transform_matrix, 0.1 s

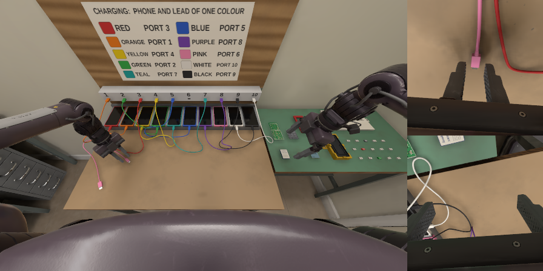R 411 -360 176, 3 25 -97, -99 12 0, 110. L 418 387 30, -23 -32 -92, 82 -57 0, 24. Base. Head 0 55. Camera 127 0 637, 57 0 -82, 0 -100 0
right matrix: -0.121 -0.992 0.027 0.411 -0.961 0.124 0.245 -0.360 -0.247 0.004 -0.969 0.176; gripper: 0.110
left matrix: 0.524 0.821 -0.225 0.418 0.756 -0.571 -0.322 0.387 -0.393 -0.001 -0.920 0.030; gripper: 0.024
base: 0.000 0.000 0.000
head: -0.002 0.961

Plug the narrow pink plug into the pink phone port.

right matrix: -0.123 -0.992 0.027 0.410 -0.961 0.126 0.248 -0.360 -0.249 0.004 -0.968 0.176
left matrix: 0.534 0.816 -0.221 0.418 0.751 -0.578 -0.320 0.388 -0.388 0.005 -0.921 0.017
